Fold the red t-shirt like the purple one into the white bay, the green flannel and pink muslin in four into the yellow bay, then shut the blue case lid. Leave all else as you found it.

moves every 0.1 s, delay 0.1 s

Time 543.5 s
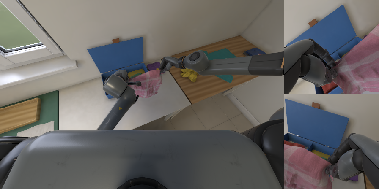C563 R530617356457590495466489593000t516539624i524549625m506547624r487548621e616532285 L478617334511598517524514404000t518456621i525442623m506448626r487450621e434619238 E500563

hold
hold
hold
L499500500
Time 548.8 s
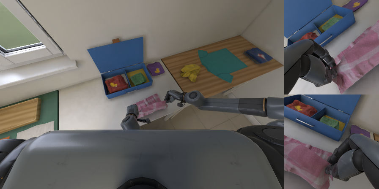C563 R545661322469594486461501592000t516539624i524549625m506547624r487548621e624558269 L491663300514599503522500402000t518456621i525442623m506448626r487450621e429610207 E500563

hold
hold
R498501504500499500500 L499501502500499500500
R496502508499499500500 L497502505
R494504512498498499500 L496504508499498500500
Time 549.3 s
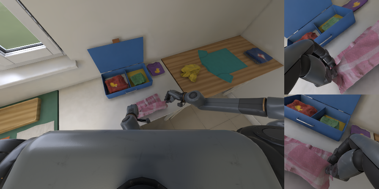C563 R545661323469594486461500592000t516539624i524549625m506547625r487548621e623558269 L491663300514599503523500403000t518456621i525442623m506448626r487450621e429610208 E500563

R493506516498497499500 L495506510499498500500
R492507516498497499500 L494508511499498500500
R493508514497498498500 L494508510499498500500
R493508514497498498500 L495508509499497499500
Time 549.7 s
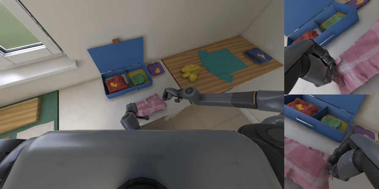C563 R542663329471594482457504590000t516540624i524549625m506547625r487548621e620559277 L489666304514599502525499403000t518456621i525442623m506448626r487450621e431611210 E500563

R493508514498497499500 L495509508499497499500
R494509512498497499500 L495509507499498500500
R494510512498498498500 L496509507499499501500
R495512511498499497500 L496510507499499501500e499503509
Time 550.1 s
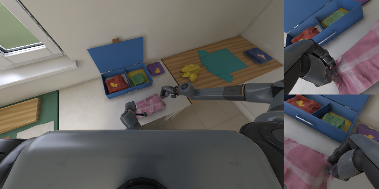C563 R539667334473594477454508588000t516540624i524549625m506547625r487548621e615561285 L487669308514599501529497404000t518456621i525442623m506448626r487450621e432613212 E500563

R495512511498499497500 L496511507
R494513510497498497500 L495513507499499501500
R495514509497498497500 L496513506499499501500
R495515509498498498500 L497513505499499501500
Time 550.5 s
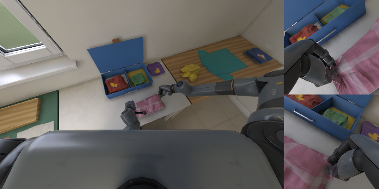C563 R536673339478594473452514587000t516540624i524549625m506547625r487548621e608563293 L485675311513599500530496405000t518456621i525442623m506448626r487450621e432614216 E500563

R496515507498498498500 L497513505
R497513506498499498500 L498511504500499501500
R497509504499500498500e492508504 L498508503
R499505502e496504502 L499504501
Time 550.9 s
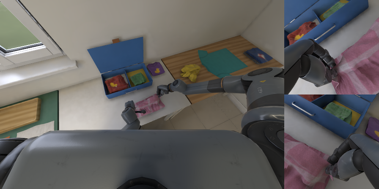C563 R534680342481593469450518585000t516540624i524549625m506547625r487548621e602567298 L484680313512599499531495405000t518456621i525442623m506448626r487450621e433615219 E500563

Re499501501
hold
hold
hold
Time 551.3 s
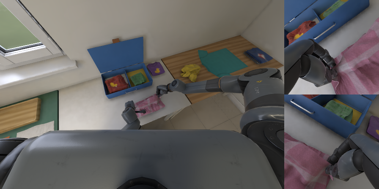C563 R534681343482593469451519585000t516540624i524549625m506547625r487548621e601568298 L483681314512599499532495405000t518456621i525442623m506448626r487450621e433615219 E500563

hold
R499500502499499499500 L498500503
R498499504 L497499506502499501500
R496499506499499498500 L496498508504499501500
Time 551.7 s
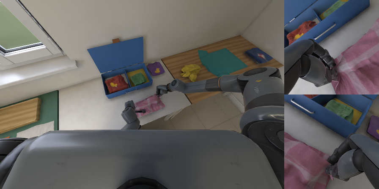C563 R534681343483593468450520584000t516540624i524549625m506547625r487548621e601567299 L483681315511599499532496405000t518456621i525442623m506448626r487450621e433615219 E500563

R496500507498499497500 L496498509505500501500
R496500507498499497500 L496499508505500502500
R497500505498499497500 L497500505505500502500
R498500503498499497500 L499501502504499501500
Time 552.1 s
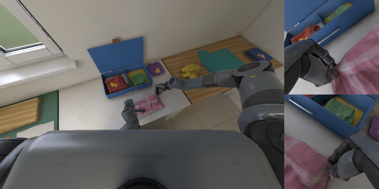C563 R533681346487593465450524583000t516540624i524549625m506547625r487548621e596565303 L481680318509599507532504405000t518456621i525442623m506448626r487450621e433616220 E500563

R498501501498499498500 L500502499503499501500
R499505500498500498500 L502505497
R499507500499499497500 L502508495
R499507500498499497500 L502508494499500499500
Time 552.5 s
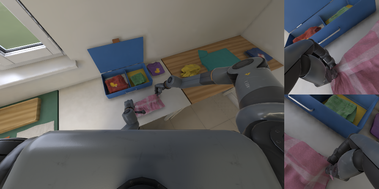C563 R532682346490592462450528582000t516540624i524549625m506547625r487548621e592564306 L481682318507599510533507406000t518456621i525442623m506448626r487450621e433615220 E500563

R500506501498499497500 L502506494
R500505499499499497500 L502504495499500500500
R500503499499500498500 L501503496499500500500
L501502498
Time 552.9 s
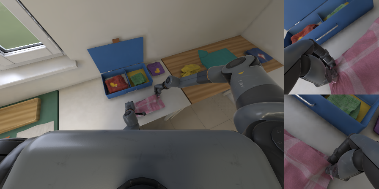C563 R532685346495592460450532581000t516540624i524549625m506547625r487548621e588565308 L482684316508599509533506406000t518456621i525442623m506448626r487450621e433615219 E500563

hold
hold
hold
R502494496 L501495497
R504488492501500501500 L503489493499500500500e496497496
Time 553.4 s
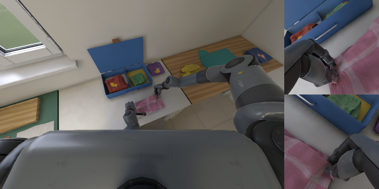C563 R532685346495591460450533580000t516540624i524549625m506547625r487548621e588565308 L483685315508599509533505406000t518456621i525442623m506448626r487450621e434615219 E500563

R506484488502501502500 L504485489e496496493
R507481485503501502500 L506483488499501500500e499496490
R507481486503501503500 L506483489
R506483488503501503500 L504485491499500499500
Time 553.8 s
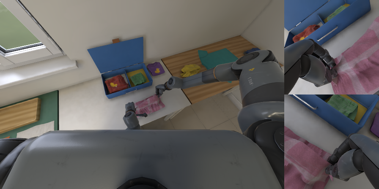C563 R534678341493593463451529582000t516540624i524549625m506547625r487548621e594558307 L484679311508599507533504406000t518456621i525442623m506448626r487450621e433614215 E500563

R505487489502501502500 L504488493499500499500
R504489491502501502500 L503490494
R503492493503501503500 L502492495499500500500
R503493494503501503500 L502494496498500500500
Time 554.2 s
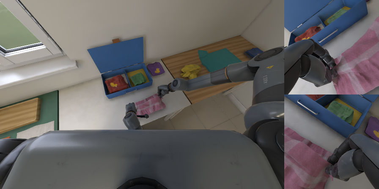C563 R536672336489594467451524584000t516540624i524549625m506547625r487548621e600552303 L486673308509599506533503406000t518456621i525442623m506448626r487450621e433613212 E500563

R502495495503501502500 L502496497
R502498498502501502500 L501497499499500500500
R500501500 L499500501
R499503503499499500500 L498503503
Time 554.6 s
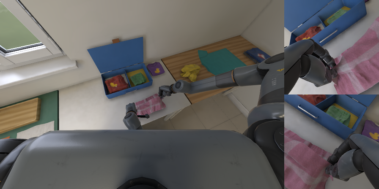C563 R537670335485595471451518586000t516540624i524549625m506547625r487548621e605553299 L487671306509599504533501405000t518456621i525442623m506448626r487450621e434613211 E500563

R496507506498499498500 L497507506501500500500
R495511509498499498500 L496509509
R494513511497499498500 L495512511501500500500
R495515510497499498500 L495514510501500500500
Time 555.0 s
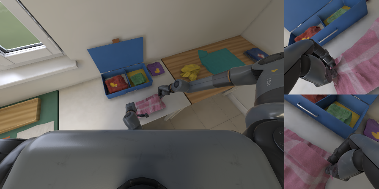C563 R536673337486594469451521584000t516540624i524549625m506547625r487548621e602555301 L486674309509599505533502405000t518456621i525442623m506448626r487450621e433613213 E500563

R495516509497499497500 L496514507502500500500
R496515507497499497500 L498513504
R497514505497499497500 L500513499501499501500
R498514503497499497500 L502512495501500501500
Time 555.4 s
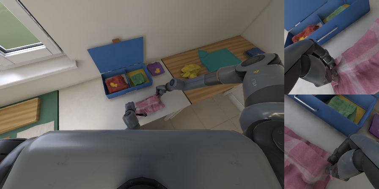C563 R534680341490593464450527582000t516540624i524549625m506547625r487548621e595560305 L484680312509599507532503405000t518456621i525442623m506448626r487450621e433614216 E500563

R498511503497499497500 L503510493501500500500
R499507501498499498500 L502508494501500500500
R499503501 L501504496
L500501499
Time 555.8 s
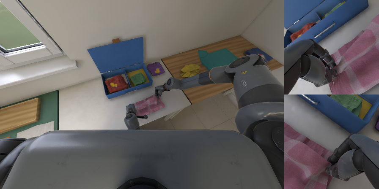C563 R533685342495591460450532580000t516540624i524549625m506547625r487548621e590563307 L485685310508599508533505406000t518456621i525442623m506448626r487450621e434614215 E500563

R500500500
L500500500
Rt505530485i498481491m500492495
R500499501t503519491i499490495m500500497r499506501 L499500501t501487494i500506498m500504496r499494500
R500499502t501498498i501509500m500511500r499513501 L499500502t499508500i501494500m500490498r499487501
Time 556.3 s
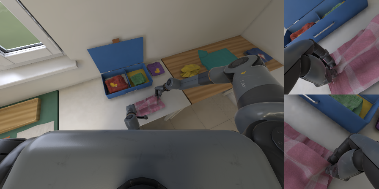C563 R533685342495591460450532580000t516540623i524550625m506547624r487548621e590564307 L485685310508599508533505406000t518456621i525442623m506448626r487450621e434614215 E500563

R499499503t501482501i502520501m500522502r498523501 L499500502t499522502i501486501m500482499r498482501
Rt501478501i502520501m500525502r498518500 L499499502t498527503i501486502r498481500
R499499502t500481501i502517499m500518500r499509499 L499499502t499520502i501490501m500486500r499488499
R499499502t500492500i501508499m500507499r499506499 L499500502t499508501m500493500
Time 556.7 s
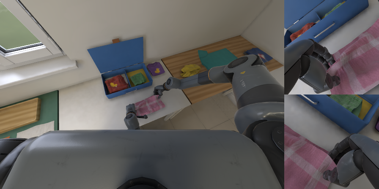C563 R533685343495591460450532580028t517524624i525568626m506570625r485569622e589564308 L485685311508599508533505406029t517476623i526428625m506432625r485430622e434614216 E500563

R499499503i500503499 L499500502m500497500
R499499503 L499499502
R498499502t500501500r500501500 L499499502t500499500
R498499502 L498500501i500501500
